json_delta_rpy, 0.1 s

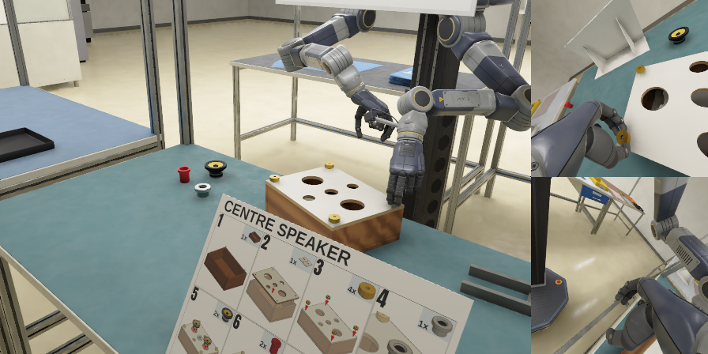R 345 163 1003, 0 0 -100, -67 74 0, 50, tips 14 14 124, 23 79 125, 6 80 125, -10 40 66, -22 39 59. L 488 394 936, 0 0 -100, -78 -63 0, 19, tips 16 -27 124, 24 -61 125, 6 -61 125, -10 -40 63, -21 -40 57. Base. Camera 1300 1060 1433, -50 -76 -41, -84 55 1

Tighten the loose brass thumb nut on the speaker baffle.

{"right": {"grip": 0.53}, "left": {"grip": 0.04, "little": {"little_x": -0.4, "little_y": -0.1, "little_z": -1.5}}}
